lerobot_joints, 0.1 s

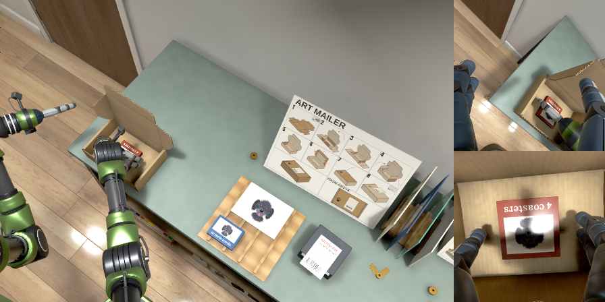R joints -51 45 45 15 -47 126, 560 348 839, 37 1 -93, 2 -100 0, 116, tips 0 -66 145, 12 65 147, -12 69 146. L joints 58 11 117 72 -92 88, 498 542 1020, 73 14 -67, 52 -76 40, 126, tips 0 75 145, 12 -74 146, -12 -74 146. Torso joints 583. Base. Camera 227 -335 2207, 36 26 -90, 58 -81 0
{"right_j1.pos": -51.3, "right_j2.pos": 45.0, "right_j3.pos": 44.9, "right_j4.pos": 15.2, "right_j5.pos": -47.4, "right_j6.pos": 125.9, "right_grip.pos": 92, "right_thumb_x.pos": 0.0, "right_thumb_y.pos": -66.1, "right_thumb_z.pos": 145.3, "right_index_x.pos": 11.5, "right_index_y.pos": 64.7, "right_index_z.pos": 146.9, "right_middle_x.pos": -11.5, "right_middle_y.pos": 69.2, "right_middle_z.pos": 146.4, "left_j1.pos": 57.5, "left_j2.pos": 11.2, "left_j3.pos": 116.6, "left_j4.pos": 72.5, "left_j5.pos": -92.0, "left_j6.pos": 88.3, "left_grip.pos": 100, "left_thumb_x.pos": 0.0, "left_thumb_y.pos": 75.2, "left_thumb_z.pos": 145.1, "left_index_x.pos": 11.5, "left_index_y.pos": -74.5, "left_index_z.pos": 146.5, "left_middle_x.pos": -11.5, "left_middle_y.pos": -74.0, "left_middle_z.pos": 146.4, "t1.pos": 582.6, "forward.pos": 0.0, "left.pos": 0.0, "turn_left.pos": 0.0}

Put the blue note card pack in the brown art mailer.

{"right_j1.pos": -51.2, "right_j2.pos": 44.2, "right_j3.pos": 55.5, "right_j4.pos": 13.4, "right_j5.pos": -56.8, "right_j6.pos": 128.8, "right_grip.pos": 92, "right_thumb_x.pos": 0.0, "right_thumb_y.pos": -65.9, "right_thumb_z.pos": 145.3, "right_index_x.pos": 11.5, "right_index_y.pos": 64.7, "right_index_z.pos": 146.8, "right_middle_x.pos": -11.5, "right_middle_y.pos": 66.5, "right_middle_z.pos": 146.6, "left_j1.pos": 57.5, "left_j2.pos": 11.2, "left_j3.pos": 116.6, "left_j4.pos": 72.5, "left_j5.pos": -92.0, "left_j6.pos": 88.3, "left_grip.pos": 100, "left_thumb_x.pos": 0.0, "left_thumb_y.pos": 74.5, "left_thumb_z.pos": 145.3, "left_index_x.pos": 11.5, "left_index_y.pos": -74.4, "left_index_z.pos": 146.6, "left_middle_x.pos": -11.5, "left_middle_y.pos": -73.0, "left_middle_z.pos": 146.4, "t1.pos": 582.7, "forward.pos": 0.0, "left.pos": 0.0, "turn_left.pos": 0.0}
